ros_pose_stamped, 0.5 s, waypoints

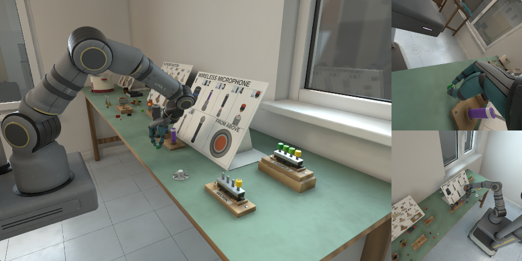R 422 48 34, -2 4 -100, -43 90 4, 4, tips 13 27 104, 13 51 105, 6 37 57. Base. Camera 100 -743 379, 50 80 -33, 85 -53 -1
pose: {position: {x: 0.4220, y: 0.0482, z: 0.0338}, orientation: {x: 0.222, y: -0.975, z: -0.021, w: 0.005}}
gripper: {position: 0.0045}
thumb: {thumb_x: 0.0132, thumb_y: 0.0267, thumb_z: 0.1040}
index: {index_x: 0.0130, index_y: 0.0510, index_z: 0.1053}
middle: {middle_x: 0.0058, middle_y: 0.0365, middle_z: 0.0573}
base: {forward: 0.0000, left: 0.0000, turn_left: 0.000}

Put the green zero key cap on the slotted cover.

pose: {position: {x: 0.4663, y: -0.0653, z: 0.0823}, orientation: {x: -0.155, y: -0.988, z: -0.020, w: -0.003}}
gripper: {position: 0.0000}
thumb: {thumb_x: 0.0138, thumb_y: 0.0306, thumb_z: 0.1031}
index: {index_x: 0.0138, index_y: 0.0470, index_z: 0.1040}
middle: {middle_x: 0.0057, middle_y: 0.0365, middle_z: 0.0569}
base: {forward: -0.0001, left: 0.0003, turn_left: 0.000}
